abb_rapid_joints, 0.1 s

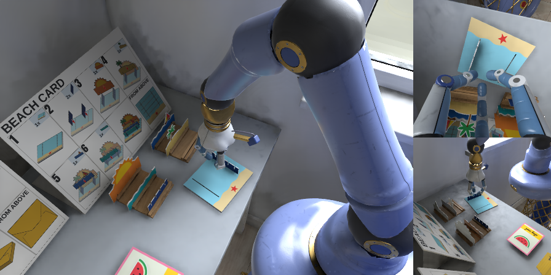R joints -19 28 -23 124 19 30 -106, 439 -12 72, 2 -2 -100, 4 100 -2, 18, tips 0 -17 146, 15 9 146, -15 8 146. Torso joints 542. Camera 112 352 796, 43 -43 -79, -71 -70 0
MoveAbsJ [-18.8,28.3,-22.9,124.0,18.9,29.7,-106.0], vmax, fine, tool0;
g_MoveTo 18.4;
Set_thumb [0.0,-17.4,146.4];
Set_index [14.8,8.8,146.1];
Set_middle [-14.7,8.4,146.1];
Set_torso [541.6];

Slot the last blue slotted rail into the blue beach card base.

MoveAbsJ [-25.8,29.7,-26.4,121.7,21.7,31.9,-90.0], vmax, fine, tool0;
g_MoveTo 25.6;
Set_thumb [0.0,-21.1,146.4];
Set_index [17.3,10.0,146.2];
Set_middle [-18.6,10.8,146.2];
